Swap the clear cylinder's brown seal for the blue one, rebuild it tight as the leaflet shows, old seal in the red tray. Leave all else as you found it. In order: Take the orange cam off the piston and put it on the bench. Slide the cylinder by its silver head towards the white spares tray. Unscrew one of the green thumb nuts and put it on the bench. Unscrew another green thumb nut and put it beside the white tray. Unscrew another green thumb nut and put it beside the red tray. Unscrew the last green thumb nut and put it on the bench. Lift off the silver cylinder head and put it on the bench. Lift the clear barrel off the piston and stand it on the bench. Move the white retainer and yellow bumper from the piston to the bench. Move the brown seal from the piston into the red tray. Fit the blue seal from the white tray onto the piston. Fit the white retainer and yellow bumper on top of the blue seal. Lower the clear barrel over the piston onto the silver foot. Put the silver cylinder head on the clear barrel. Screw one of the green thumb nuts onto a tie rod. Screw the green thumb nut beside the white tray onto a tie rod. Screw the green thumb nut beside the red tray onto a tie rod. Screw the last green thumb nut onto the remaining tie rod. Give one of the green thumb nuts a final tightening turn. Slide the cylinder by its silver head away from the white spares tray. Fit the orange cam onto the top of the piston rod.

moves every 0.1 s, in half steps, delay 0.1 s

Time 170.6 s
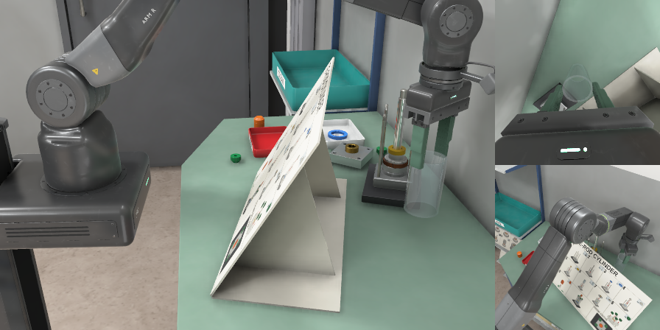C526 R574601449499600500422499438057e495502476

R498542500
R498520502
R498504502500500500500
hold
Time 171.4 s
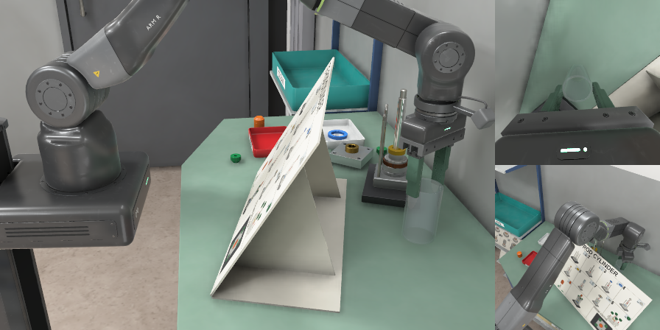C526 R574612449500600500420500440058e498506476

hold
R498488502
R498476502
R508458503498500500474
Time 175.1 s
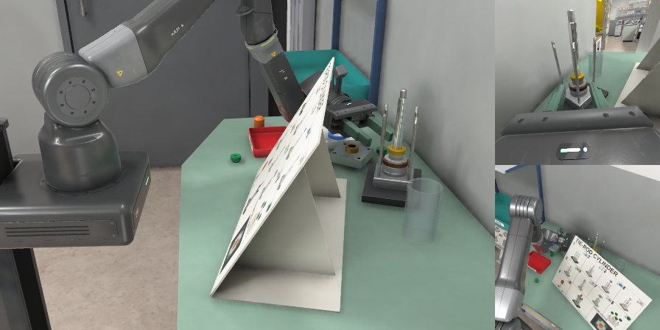C526 R567612502546517413411500454046e500524532

R519510458
R517504462
R516500466
R514500469
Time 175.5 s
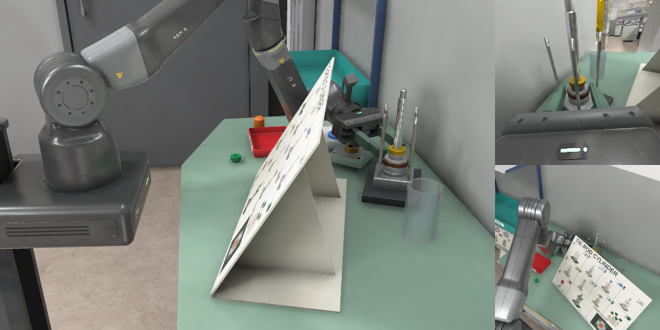C526 R572614493546517413411500454046e504526526

R506506483
R501512494
R498510500
hold
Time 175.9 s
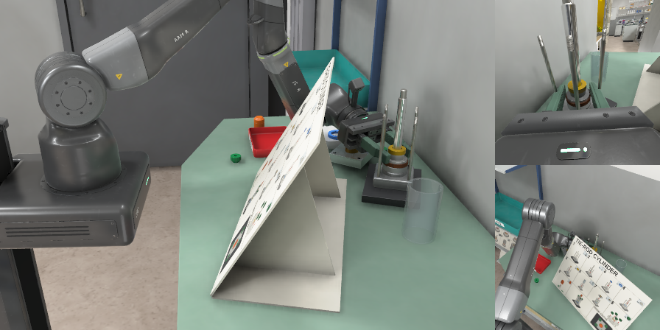C526 R574615489546517413411500454046e506527524

R498508498502500500460
R498508498502500500460
R498506498502500500460
hold
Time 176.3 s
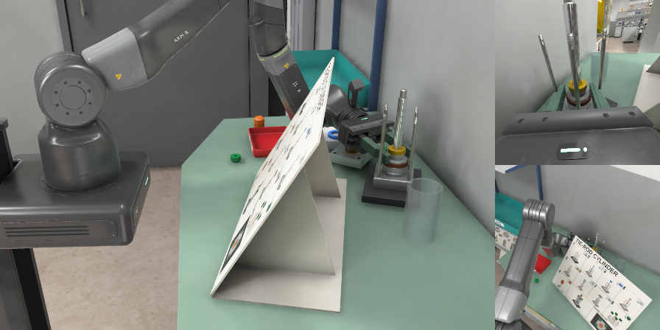C526 R574615490546516413411500454046e506528524

hold
R496508498504500502490
R496508498504500502490
R496508498504500502490
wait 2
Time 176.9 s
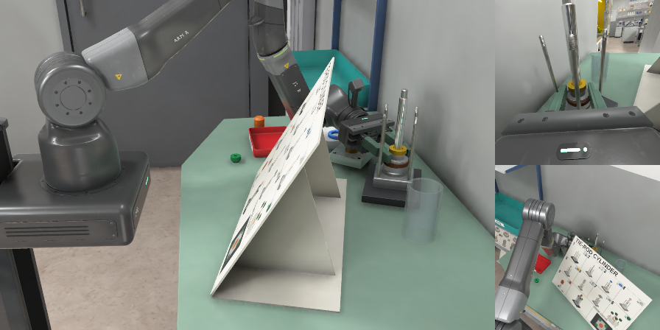C526 R574615490546516413412500453039e506527524

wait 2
R496510496507502505500
R496512496513500508500
R496512496519500510500
R496512496525500513500
R496512496526500515500
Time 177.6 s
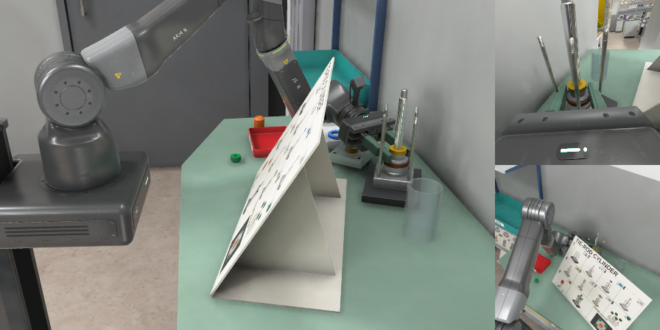C526 R574615490545523414412500453039e505524523

R496512496526500515500
R496512496528502515500
R498512496528500515500
R496504496519500510500
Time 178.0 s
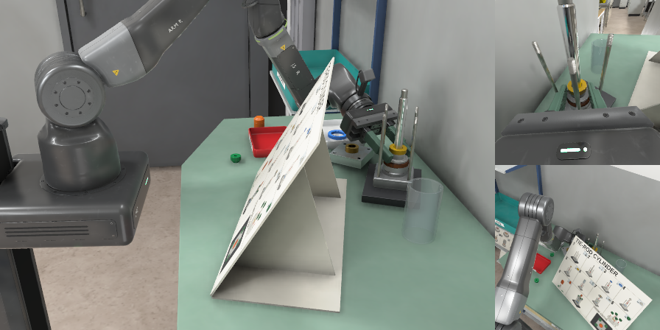C526 R574615489542541419411500454039e501517520

R496496496509500505511
R496494498
hold
hold
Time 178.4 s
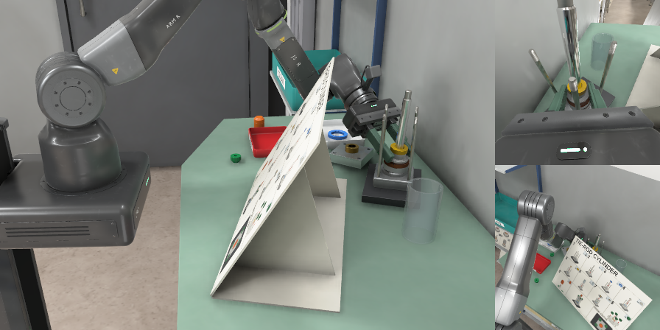C526 R574615489541549423412500453041e499513518

hold
R496500502
R496498504
R496498504
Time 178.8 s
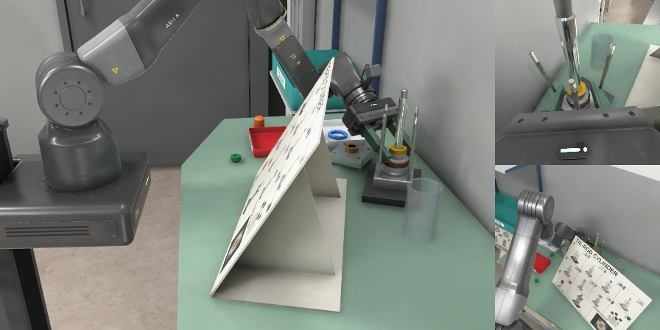C526 R574615489540550423411500454050e499513518

hold
hold
R498500500500500500460
R498498500500500500460
R498498498500500500460
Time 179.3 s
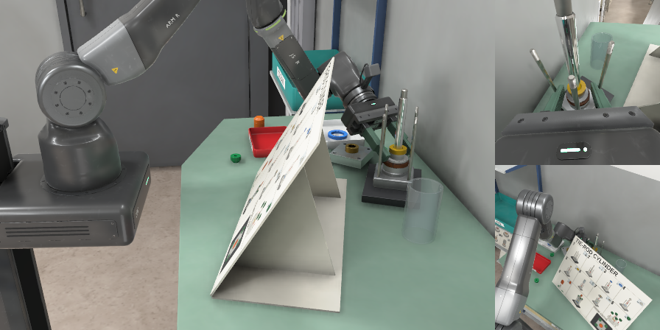C526 R574615490540550423411500454050e498513519

R498498498500500500460
R498500498500500500490
R498500498500500500490
R498498498500500500490
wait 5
R498492500
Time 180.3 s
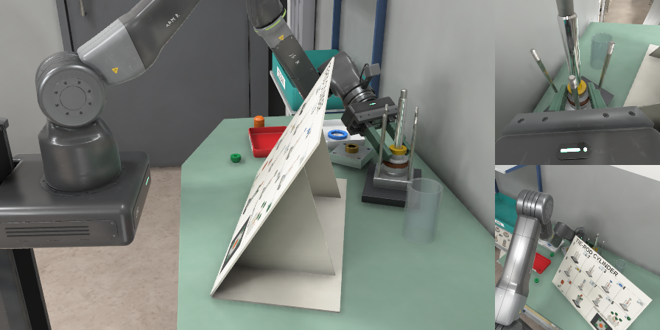C526 R574615490540550423411500453039e498513519

R498486500
R498482498
R498484498
R498490498
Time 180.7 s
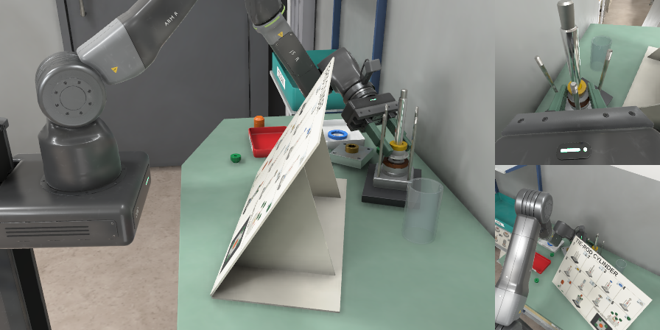C526 R574612490540550423412500453039e497511518

hold
hold
R498486500
R498474500
R498454498
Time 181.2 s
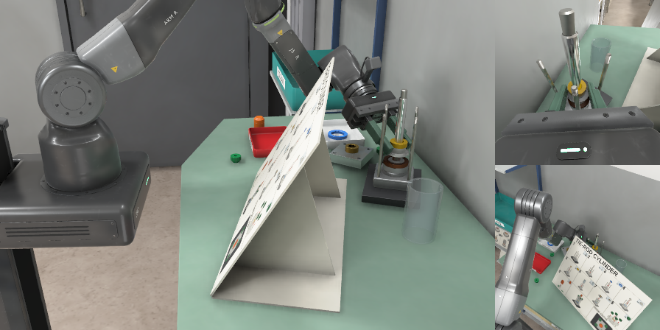C526 R574610490540550423412500453039e496509518

R498438498
R498424500
R498422500
R498420498
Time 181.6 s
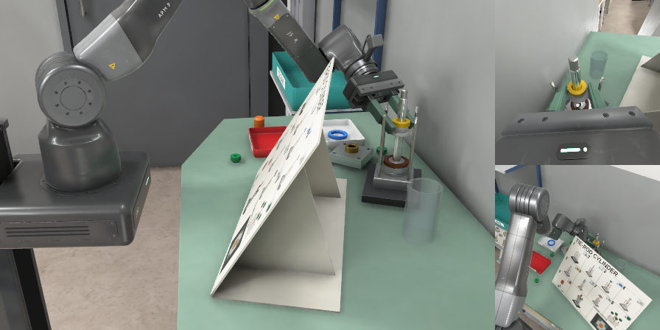C526 R574598490540550423412500453039e491503516

R498422498
R498422500
R496420500
R486416500
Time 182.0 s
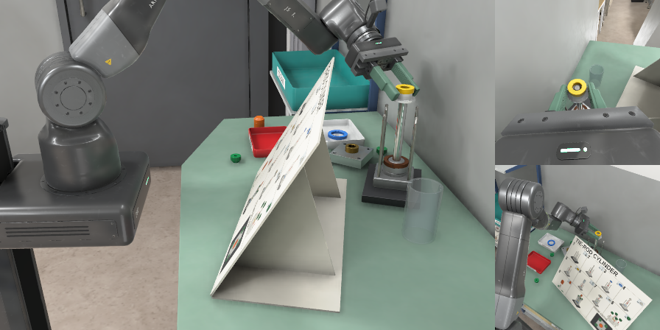C526 R574581490540550423412500453039e483495513

R471416503
R446424510
R424438513
R405458517
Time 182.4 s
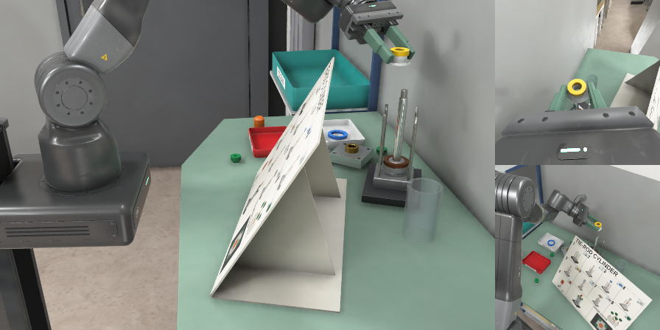C526 R568564491540550423412500453039e471486511

R395476518
R393494520
R391508519
R393522520
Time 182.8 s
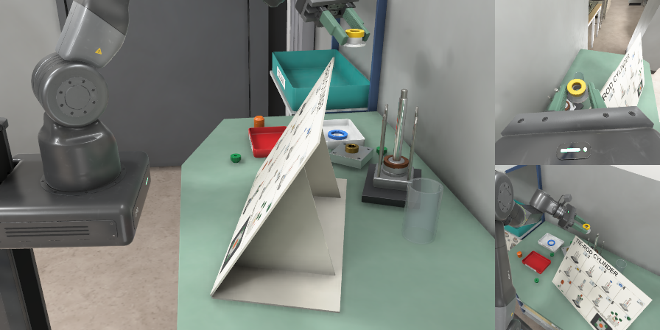C526 R546558495541550423412500453039e455478509

R395532518
R399544516
R403552517
R408562515
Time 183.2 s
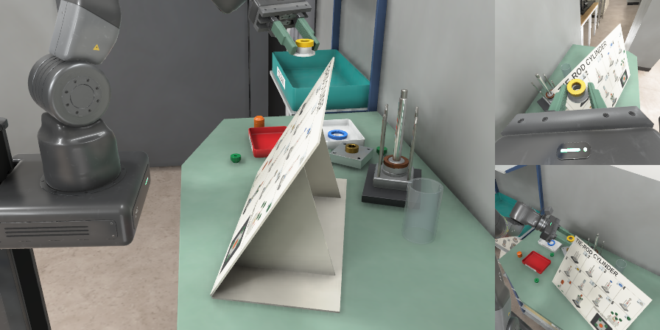C526 R524565500541549423412500453039e444474509

R414570514
R422578513
R428584512
R436592511
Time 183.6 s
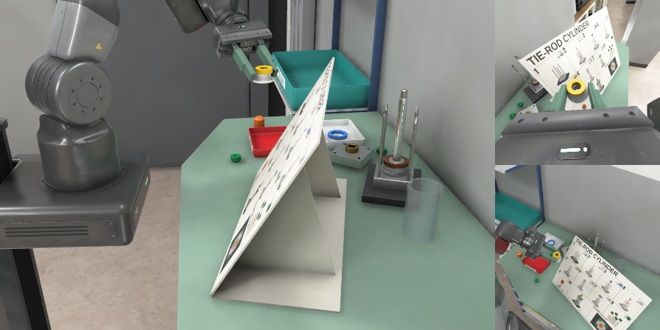C526 R506579503541549423412500453039e442475516

R445598510
R455602507
R463604506
R473604505
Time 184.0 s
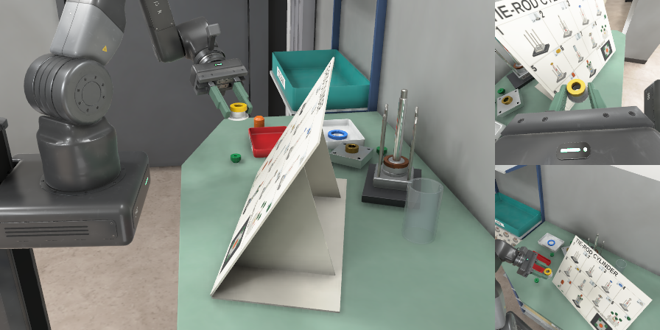C526 R494600505541549423412500453039e448484534

R480604502
R488592499
R494574499
R496554498
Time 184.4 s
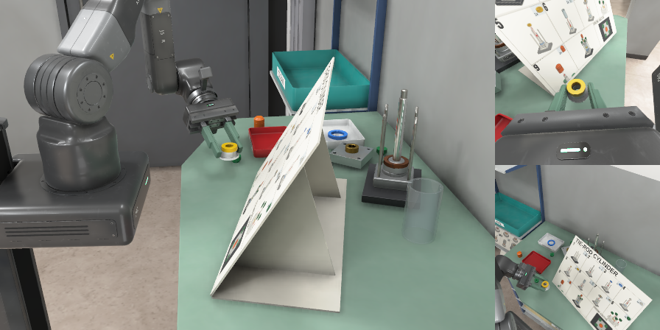C526 R489622506540549423412500453039e457503555

R498538498
R500526498
R500518498
hold
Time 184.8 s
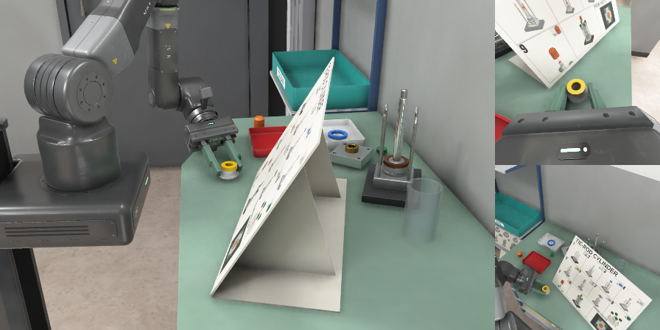C526 R489631506540550423411500453039e462512561

R498502500
hold
hold
R500500498500500500515
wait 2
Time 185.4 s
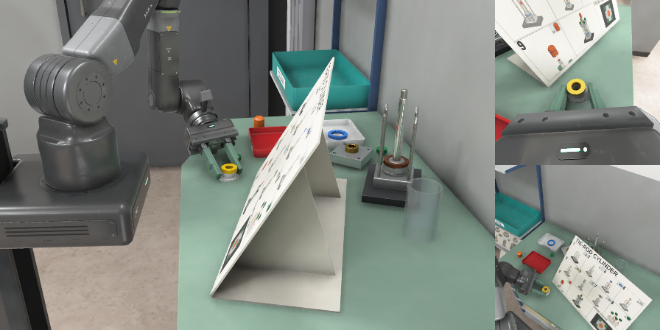C526 R489632506540549423411500454039e462513562

hold
hold
hold
R498494500
R498484500
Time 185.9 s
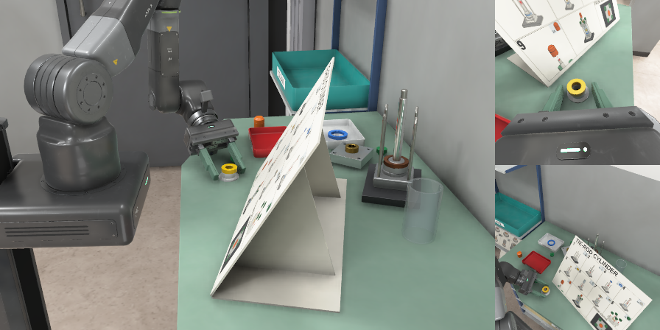C526 R489632506540549423411500454054e462513562

R498472498
R500462498
R505460509
R515462528
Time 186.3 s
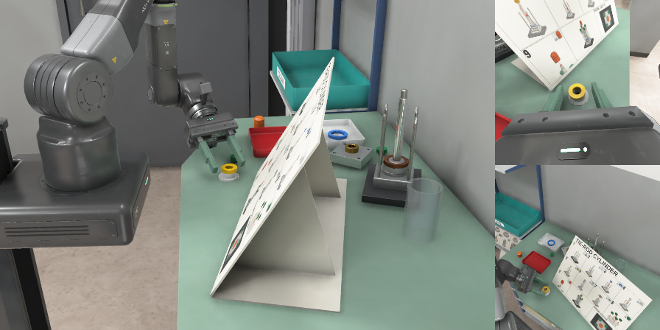C526 R489627507540550423411500453054e460508558

R542464541
R575462545
R602464538
R616470528
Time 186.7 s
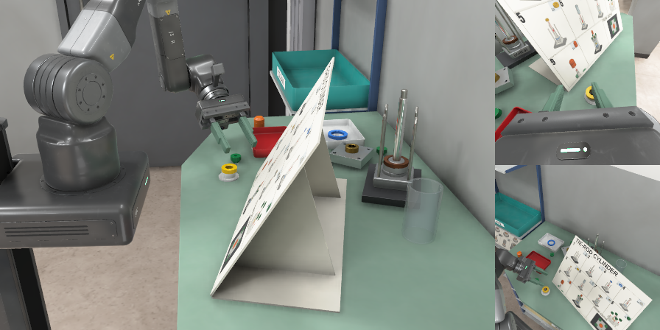C526 R498619515540550423411500454054e459501551

R621476514
R624480504
R625484498
R624488490
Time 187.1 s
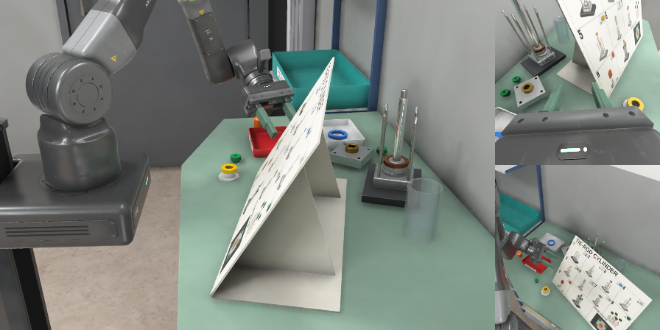C526 R524613519539550423411499454054e470501543

R623492480
R622494472
R614498459
R597502443
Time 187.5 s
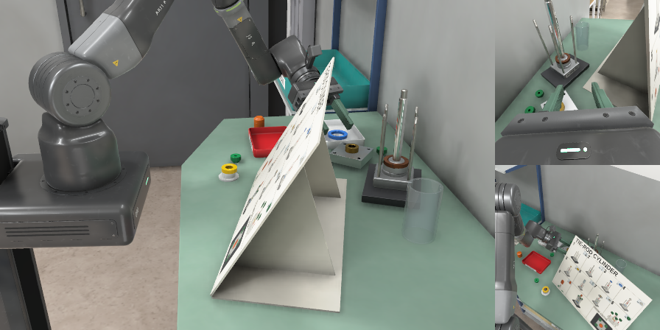C526 R551611515539550423411499454054e483507536

R569506440
R538508450
R514506467
hold
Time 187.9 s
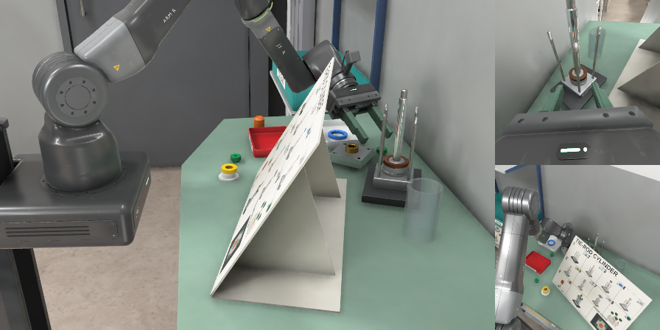C526 R567612504540550423411499454054e493511528

hold
hold
hold
R501504488502500500500
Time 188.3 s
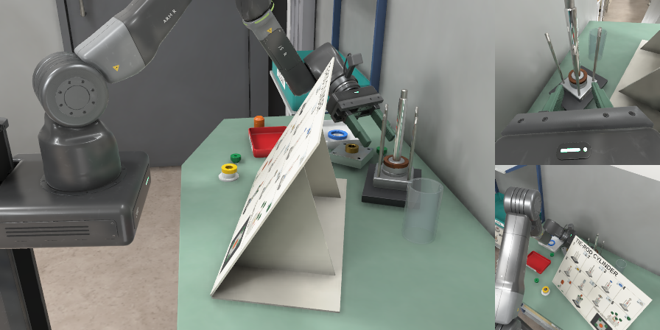C526 R567613503540549423411500454054e493511527

R507510479
R514516467
R517518462
R517512460
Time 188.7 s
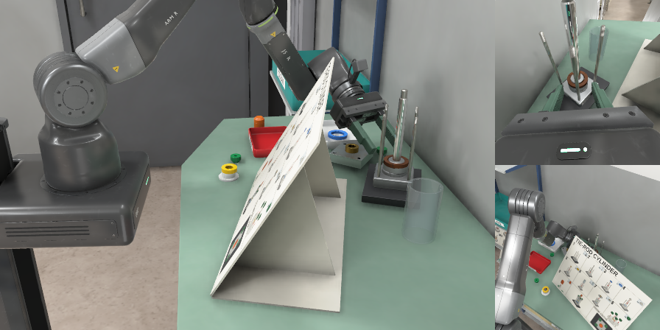C526 R570615498540550423411500454054e495512525

R517504462
R514500467
R511500475
R506500487
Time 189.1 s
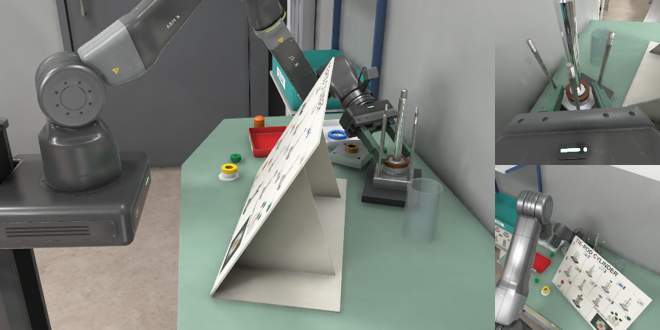C526 R573617490540550423411500454054e499514520

hold
hold
R498498500500500500460
R498498498500500500460
R498498498500500500460
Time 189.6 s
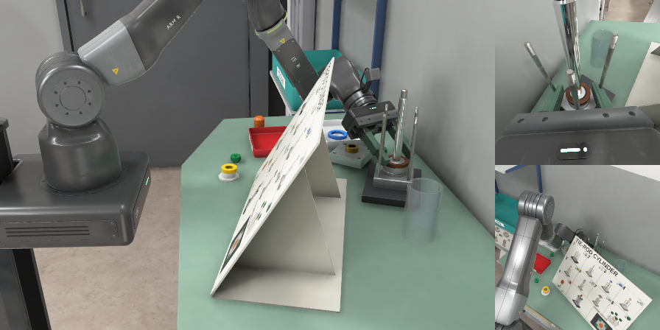C526 R574617489540550423411500454054e499514518

hold
R498498500500500500490
R498498500500500500490
R498498500500500500490
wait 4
R498494498
R498488498
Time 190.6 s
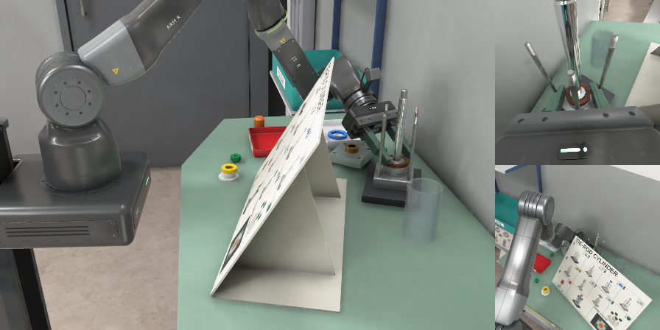C526 R574617489540550423411499454047e499514518

R498484500
R498480500
R498466498
R496448498
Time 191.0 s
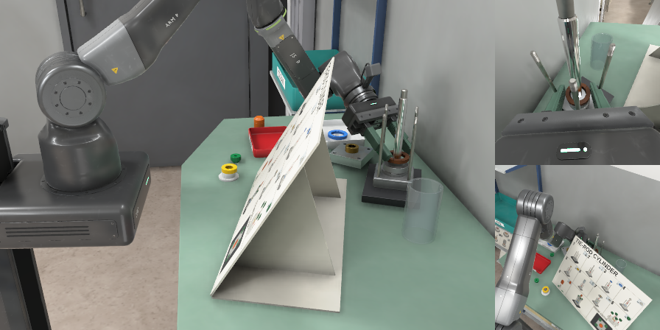C526 R574614489540550423411499454047e498512518

R496418498
R498396500
R498384500
R498388498
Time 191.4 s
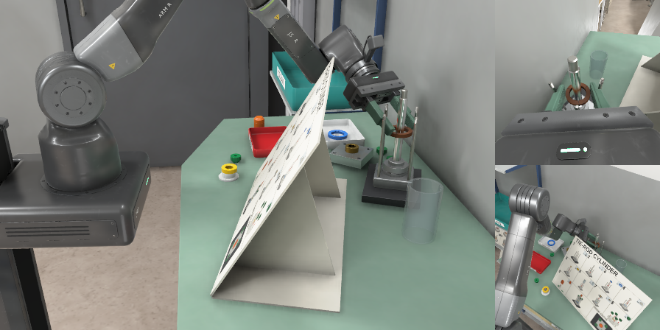C526 R574598489540550423412500453047e490503516

R498404498
R498428502
R486458520
R471482543500496498500
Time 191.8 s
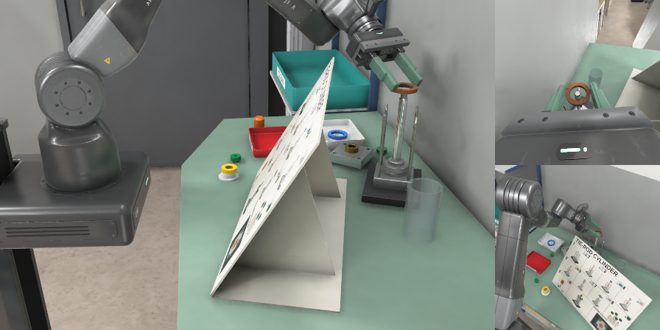C526 R574577489540550423411500454047e481493513

R451504573500486498500
R437518593500476500500
R430528603500470500500
R430534603500466500500
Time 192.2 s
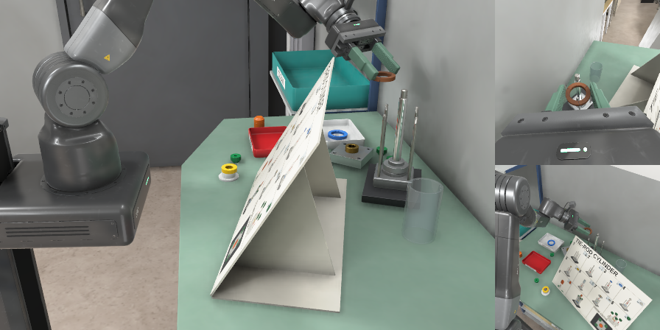C526 R564577504548550428417500445047e473490518

R426540602502464502500
R424544600502464502500
R420548595502464500500
R419552591502464500500
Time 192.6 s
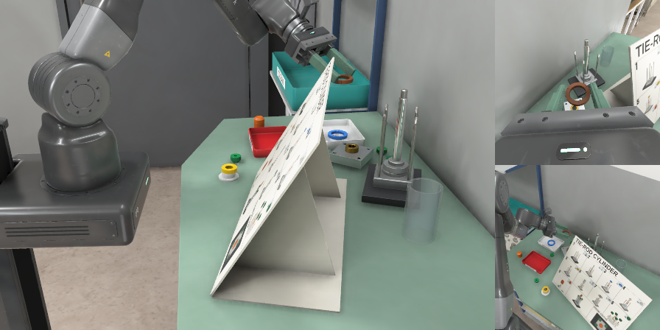C526 R549585527565550442434500425047e464487526

R415558587500462502500
R414564581500462502500
R412570566502464500500
R410578550502464500500
